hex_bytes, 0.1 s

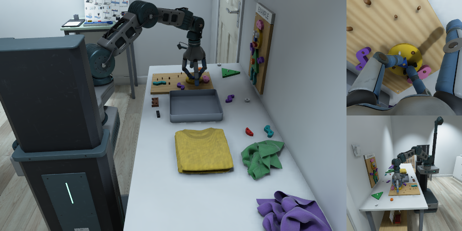R 88 600 1324, 0 100 0, 100 0 6, 17, tips 0 -16 158, 111 0 148, 0 20 158, -111 0 148. Base. Camera 644, -2 54 84, 100 3 0

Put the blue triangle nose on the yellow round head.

800800800800800800E6C8007DA80D7EA8007FF80083380D800800800800800800
